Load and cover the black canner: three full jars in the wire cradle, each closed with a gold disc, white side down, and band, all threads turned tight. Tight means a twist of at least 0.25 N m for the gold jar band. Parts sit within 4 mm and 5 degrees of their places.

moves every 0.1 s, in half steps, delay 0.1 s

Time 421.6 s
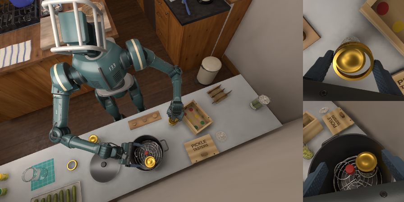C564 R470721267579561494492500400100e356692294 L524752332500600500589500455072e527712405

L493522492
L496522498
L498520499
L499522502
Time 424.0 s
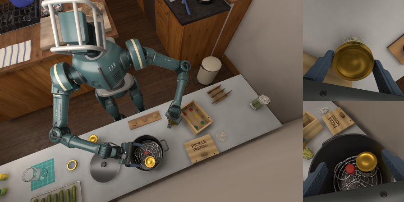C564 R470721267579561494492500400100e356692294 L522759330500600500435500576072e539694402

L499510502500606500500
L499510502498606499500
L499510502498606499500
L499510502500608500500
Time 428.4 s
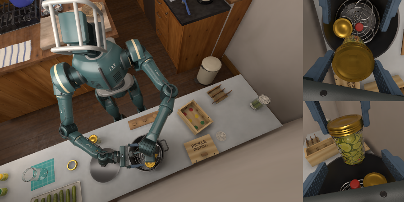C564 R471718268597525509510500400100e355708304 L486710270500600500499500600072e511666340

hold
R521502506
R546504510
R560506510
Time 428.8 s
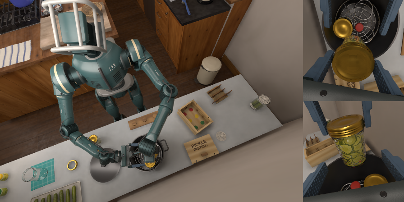C564 R476719269597524509510500400100e359708304 L485710270500600500499500600072e511666340

R560506510501500498500
R549506509
R534506504500500500460
R518506500499500502460
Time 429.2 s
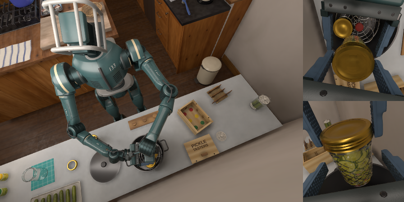C564 R487720271597524510510500400097e369708304 L486710270500600500499500600072e511666340

R508502502500500500460
R502500501500500500462
hold
L500498500500506500500
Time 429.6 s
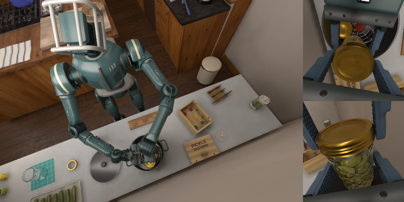C564 R488721271597524510510500400064e371708304 L485710270500600500499500600072e511666340

L500498500500512500500
L500498500500518500500
L500498500500522500500
R498498504 L498496499498518499500
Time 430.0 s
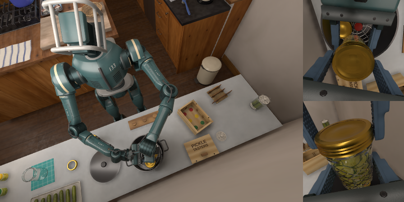C564 R488721271597524508508500400064e370708304 L486710270500600501507499600073e510666340

hold
L500498500
hold
L500498500500506500500
L500498500500526500500
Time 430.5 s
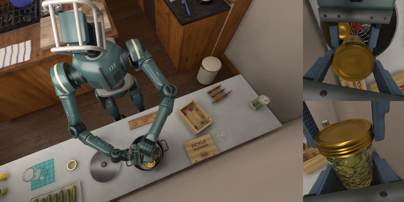C564 R488721271597524508508500400064e370708304 L486710270500600500510500599073e511665340

L500498500500544500500
L500498500500534500500
hold
hold
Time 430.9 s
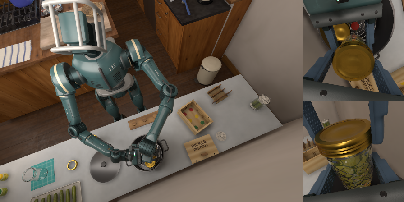C564 R488721271597524508508501400064e370708304 L486709270500600501530499596072e510665340

L499498502499512502500
L500498500499516502500
L500500500500514500500
hold
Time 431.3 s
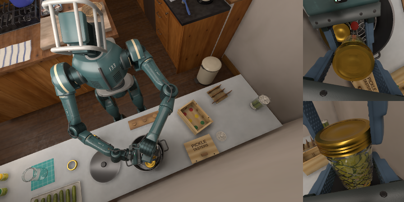C564 R488721271597524507507500400064e370708304 L486709270500600500534500594072e511665340

hold
L497498501500550500500
L497498501499586502500
L498498499499564502500
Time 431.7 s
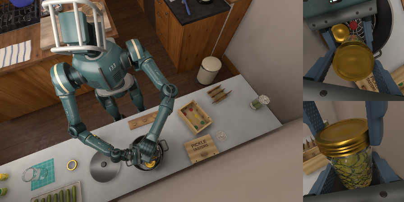C564 R488721271597524507508501400063e370708304 L486709270500600501555499584073e511664340

hold
hold
hold
L499500502499550502500
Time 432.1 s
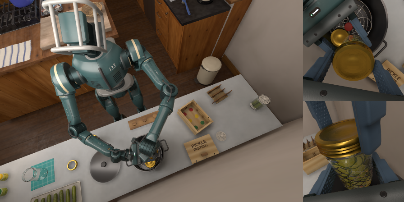C564 R488721271597524508508500400063e370708304 L486709270500600501569500573073e511664340

L499500502499586502500
L500498500497562501500
L498500499
L498500499500508500500
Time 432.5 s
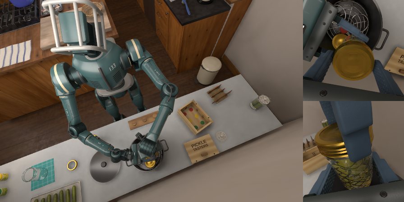C564 R488721271597524508509500400063e370708304 L486709270500600500592500540073e511664340

hold
hold
L499500502499548502500
L499500502499586502500
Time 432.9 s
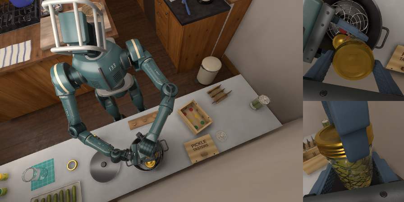C564 R488721271597524508508500400063e370708304 L486709270500600500594500535073e511663340

L498500499499562502500
L497500501502526501500
hold
hold
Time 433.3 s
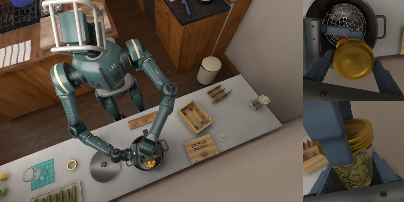C564 R488721271597524509509500400063e370708304 L486709270500600501600500500073e511663340

L499500502500522500500
L499500502499540502500
L498500499499532502500
hold
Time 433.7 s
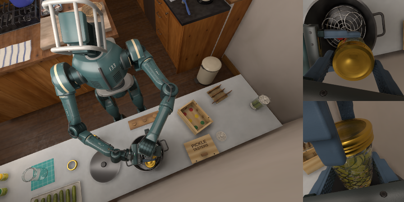C564 R488721271597524508508500400063e370708304 L486709270500600500599500484073e511663340

hold
L499500502
hold
L499502502500500500512
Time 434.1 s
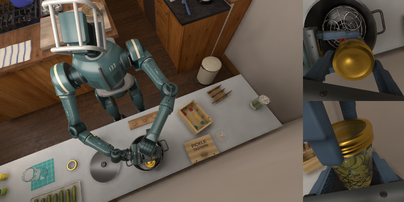C564 R488721271597524508508500400063e370708304 L486709270500600500598500482072e511663340

hold
hold
hold
L500500500500494500500
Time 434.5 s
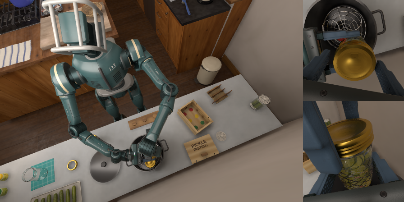C564 R488721271596524510510500401063e371708304 L485709270500600500598500482084e511663340

L500500500500458500500
L500500500500418500500
L500500500500400500500
L500500500501398498500
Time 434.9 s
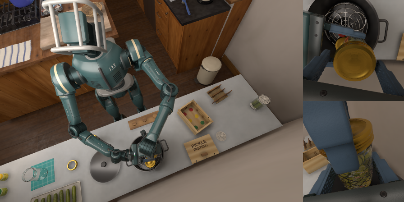C564 R488721271597524510510500401063e371708304 L485710270499600500595501533084e511664340

L500498500501396498500
L500498500500398500500e498510499
L502500501500398500500
L500500500500404500500
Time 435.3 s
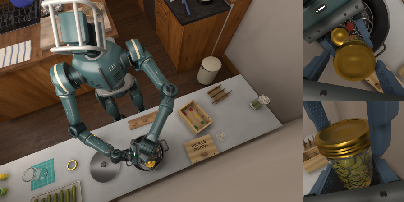C564 R488721271597524510510500401063e370708304 L486710270499600501544500590084e511665340

L500500500498442499500
L499500502500480500500
hold
L500500500500500500476
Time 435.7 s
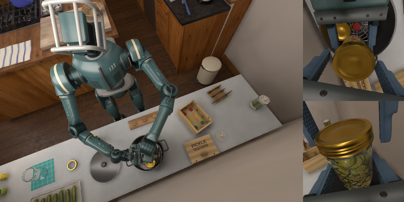C564 R488721271597524510510500401063e371708304 L486710270499600501518500598084e511665340

hold
hold
hold
L500498500500508500500
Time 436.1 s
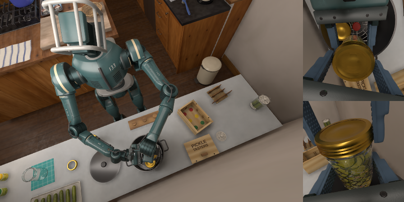C564 R488721271597524510510500400063e370708304 L486710270499600501518500598072e511665340

L498498499500546500500
L497500501500580500500
L500500500498562499500
hold
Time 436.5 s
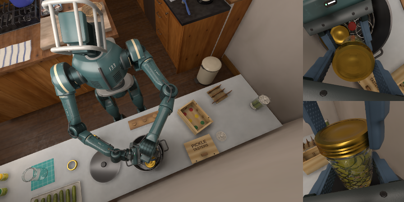C564 R488721271597524508508500400063e370708304 L486710270500600501553499585072e511665340

hold
hold
hold
R500498504500496500510
R500498504500496500509
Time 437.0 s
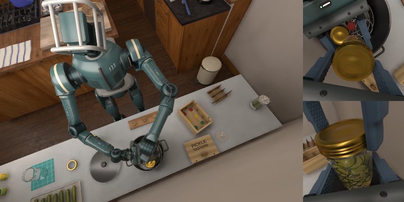C564 R488721271597524508508500400065e370708304 L486710270500600501554499584072e511665340

hold
hold
R496500500500498500528 L500496500500500500500
R477494497
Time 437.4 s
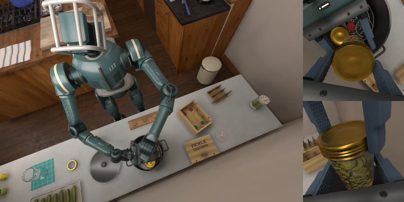C564 R488720271597524510510500400077e370708304 L486710270500600500555500583072e511665340

R453488496
R431486494
R416488493499498502500 L499494502500502500500
R405500492496496512500 L501490503500506500500
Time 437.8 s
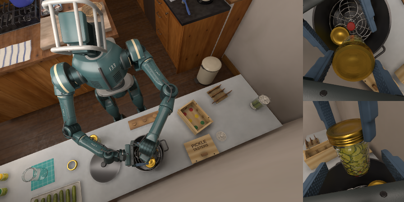C564 R473718270596525510510500401100e357708304 L486710270500600500556500583072e511665340

R398514493494492520500 L501484503500512500500
R396524492492490525500 L501488503500524500500
R395528491491490527500 L500496504500532500500
R393530490490490529500 L502498505500536500500
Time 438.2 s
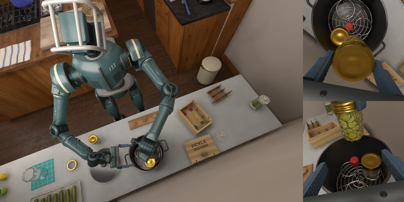C564 R451722268590542513517496401100e340702303 L486708271500600500569500573072e512664340

R393530490490490529495 L502500505500536500500
R393528490489490526500 L502500505500536500500
R393528490489490526500 L501502507500536500500
R392528492490490529500 L502500505500536500500
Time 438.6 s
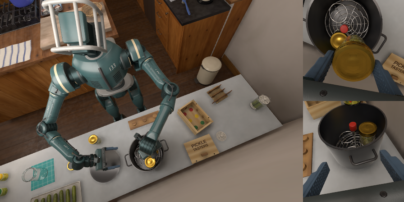C564 R427729266578561515525492404095e326695305 L486709272500600500586500550072e513664341

R390528491490490529500 L504500506500536500500
R391528489490490529500 L504500506500536500500
R393528490490490529500 L502500505500536500500
R390526491491490527500 L502500505500538500500
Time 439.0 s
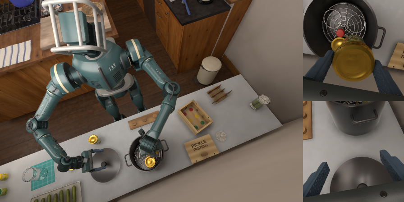C564 R402735263561577515534491406095e316688309 L487709273500600500597500524072e514664342

R388526490491490527500 L502500505500538500500
R389526488490490529500 L501500507500536500500
R391526489490490529500 L501500507500536500500
R389526488490490529500 L502500505500536500500
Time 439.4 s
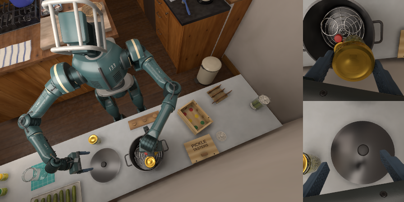C564 R378741261543589512543491410095e309683313 L487710274500600500600500496072e516664343

R389526488490490529500 L502500505500532500500
R389524488490490529500 L500500504500526500500
R391526489491490527500 L501500503500518500500
R393534490491490527500 L502498501500508500500
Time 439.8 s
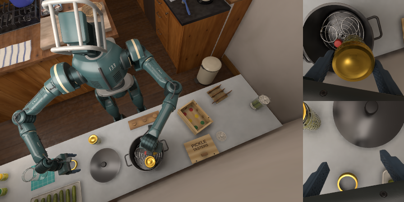C564 R353747258522597507551495414095e304678317 L487711275500600500597500475072e517664344

R397544490490490529500 L500498500500502500500
R415558490492492525500
R437570492492494521500
R462564496493496514500
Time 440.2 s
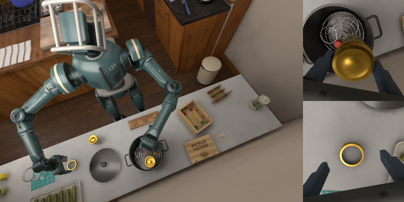C564 R335759256504600502557499418095e303679319 L487711275500600500597500474072e517664344

R480548499495498509500
R491526500
hold
hold
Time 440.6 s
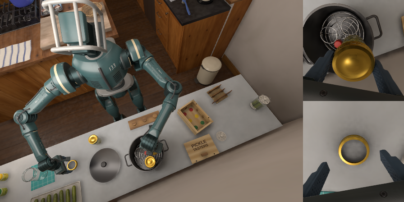C564 R332766256500600500558500418095e304682319 L487711275500600500597500475072e517664344

hold
R503516499500498500500
R503536499
R502544501
R502542501
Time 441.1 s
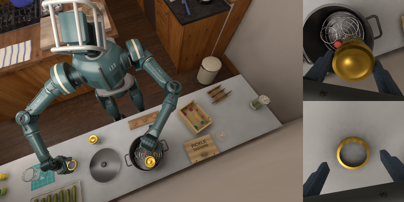C564 R332772256500600500558500419095e306685318 L487711275500600500597500475072e517664344

R502536501
R502528501500500500465
R500516500
R500506500
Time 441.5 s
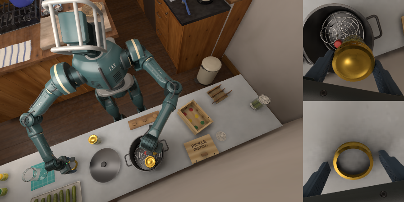C564 R333779256500600500558500419082e308688317 L487711275500600500597500475072e517664344

hold
hold
R500478500 L493500523
R499454502500498500500 L489502544
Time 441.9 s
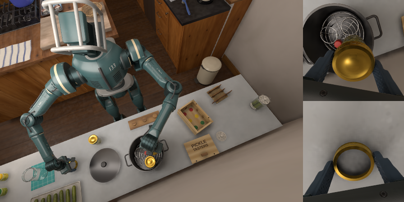C564 R333777256500600500558500419073e307687317 L487711277500600500597500475072e518665345

R503428504500490500500 L488502550
R507414508500480500500 L490502542
R510412512501472498500 L492502525
R512418515503466499500
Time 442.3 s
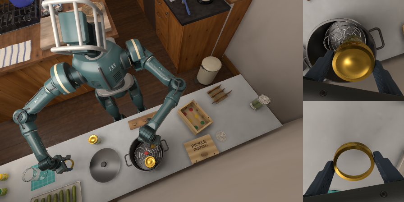C564 R334759257500600500569500428073e302679320 L484712285500600500597500475072e523666349

R517440520502464501500 L500496500
R520462526500464500500
R523480530500464500500
R525490531501464498500
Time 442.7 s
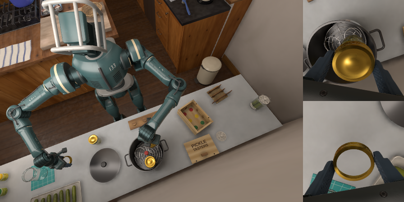C564 R338750263500600500587500450073e299674323 L485712285500600500597500475072e523666349

R525496531501464498500
R525498531500464500500
R525498531500464500500
R525496531502464501500
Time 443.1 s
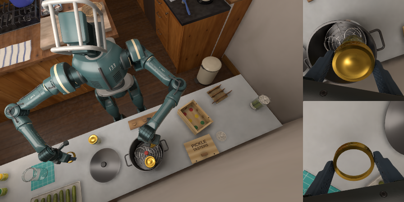C564 R344749270500600500597500476073e297672324 L485712285500600500597500475072e523666349

R525496531502464501500
R527496530501464498500
R527496530501464498500
R527498532500464500500
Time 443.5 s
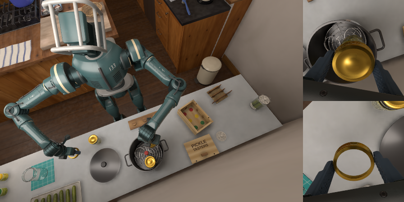C564 R350748276500600500600500504073e297672325 L485712285500600500597500475072e523666349

R525498531500464500500
R526496529500464500500
R526496529500464500500
R527498532501464498500
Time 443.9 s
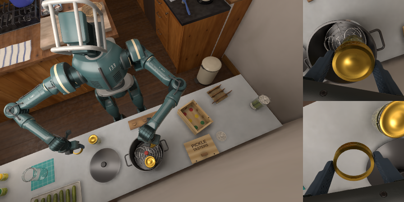C564 R355747283500600500595500532073e297672325 L485712285500600500597500475072e523666349

R527498532501464498500
R526496533500462500500e503496495
R524496532500464500500
R525496531500464500500
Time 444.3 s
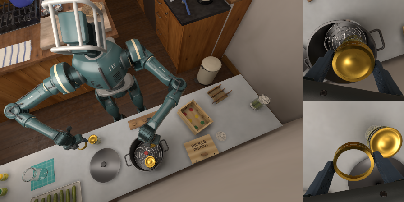C564 R361747290500600500582500557073e297672324 L485712285500600500597500475072e523666349

R524498532500464500500
R524496532500464500500
R522496531500464500500
R520498531500468500500
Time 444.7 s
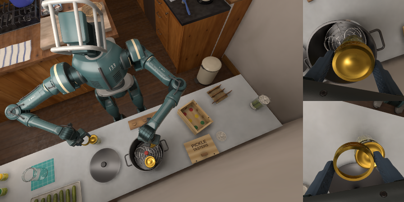C564 R366746297500600500563500578073e298673323 L485712285500600500597500475072e523666349

R517498524500474500500
R512498515500482500500
R505498507
R501500503501498498500
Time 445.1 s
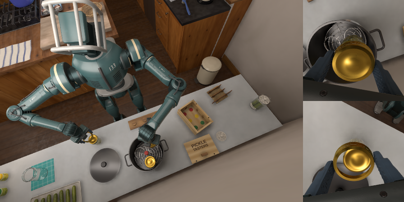C564 R369746301500600500552500586073e299675322 L485712285500600500597500475072e523666349

hold
R500500500500500500500
hold
R503502499 L500500500
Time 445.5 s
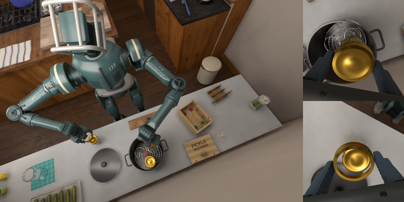C564 R369746301500600500551500586073e299675322 L485712285500600500597500475072e523666349

R512514495 L496516494
R520528492501500503500 L496538487502500501500
R521534490 L497558489
R517534493 L497570496
